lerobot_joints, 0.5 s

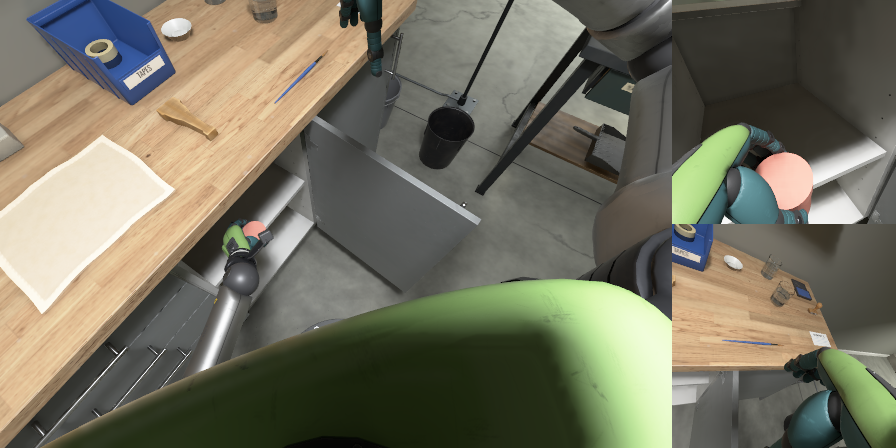R joints 82 52 -60 124 64 -97 62, 495 -194 1149, 0 0 -100, 100 0 0, 96, tips 15 -12 123, 21 106 124, 4 106 125, -13 107 122, -28 104 102. L joints -6 10 -29 90 -35 -38 94, 481 88 675, 37 -39 -84, -84 -53 -13, 54, tips 15 -11 125, 21 -80 125, 4 -81 125, -12 -76 121, -28 -76 109. Camera 107 -20 1429, 39 -14 -91, -33 -94 0
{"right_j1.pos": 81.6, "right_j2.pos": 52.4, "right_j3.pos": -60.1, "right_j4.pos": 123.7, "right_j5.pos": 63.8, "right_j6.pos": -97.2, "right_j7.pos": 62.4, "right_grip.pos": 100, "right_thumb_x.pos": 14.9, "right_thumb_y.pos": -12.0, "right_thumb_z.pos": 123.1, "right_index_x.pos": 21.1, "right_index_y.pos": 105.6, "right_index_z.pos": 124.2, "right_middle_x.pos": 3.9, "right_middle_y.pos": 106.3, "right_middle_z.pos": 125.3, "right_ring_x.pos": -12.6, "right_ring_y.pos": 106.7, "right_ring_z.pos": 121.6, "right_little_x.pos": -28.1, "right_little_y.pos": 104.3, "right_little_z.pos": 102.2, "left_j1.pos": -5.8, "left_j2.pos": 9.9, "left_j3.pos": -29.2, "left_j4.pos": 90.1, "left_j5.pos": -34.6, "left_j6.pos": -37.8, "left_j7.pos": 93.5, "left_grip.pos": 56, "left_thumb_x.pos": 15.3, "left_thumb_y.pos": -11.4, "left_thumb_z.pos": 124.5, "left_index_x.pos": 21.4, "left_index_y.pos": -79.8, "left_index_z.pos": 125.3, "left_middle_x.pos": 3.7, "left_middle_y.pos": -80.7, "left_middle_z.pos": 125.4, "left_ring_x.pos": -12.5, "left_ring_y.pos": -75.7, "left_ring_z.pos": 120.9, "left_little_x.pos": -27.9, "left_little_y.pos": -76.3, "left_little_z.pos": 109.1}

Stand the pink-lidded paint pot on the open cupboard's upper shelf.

{"right_j1.pos": 81.6, "right_j2.pos": 52.4, "right_j3.pos": -60.1, "right_j4.pos": 123.6, "right_j5.pos": 63.8, "right_j6.pos": -97.2, "right_j7.pos": 62.4, "right_grip.pos": 100, "right_thumb_x.pos": 14.9, "right_thumb_y.pos": -12.0, "right_thumb_z.pos": 123.1, "right_index_x.pos": 21.1, "right_index_y.pos": 105.6, "right_index_z.pos": 124.2, "right_middle_x.pos": 3.9, "right_middle_y.pos": 106.3, "right_middle_z.pos": 125.3, "right_ring_x.pos": -12.6, "right_ring_y.pos": 106.7, "right_ring_z.pos": 121.6, "right_little_x.pos": -28.2, "right_little_y.pos": 104.3, "right_little_z.pos": 102.2, "left_j1.pos": 8.0, "left_j2.pos": 6.8, "left_j3.pos": -29.6, "left_j4.pos": 62.4, "left_j5.pos": -49.8, "left_j6.pos": -37.9, "left_j7.pos": 123.0, "left_grip.pos": 41, "left_thumb_x.pos": 16.3, "left_thumb_y.pos": -33.6, "left_thumb_z.pos": 121.3, "left_index_x.pos": 21.1, "left_index_y.pos": -68.2, "left_index_z.pos": 124.0, "left_middle_x.pos": 3.9, "left_middle_y.pos": -71.8, "left_middle_z.pos": 124.0, "left_ring_x.pos": -12.3, "left_ring_y.pos": -74.0, "left_ring_z.pos": 120.6, "left_little_x.pos": -27.9, "left_little_y.pos": -76.2, "left_little_z.pos": 109.1}
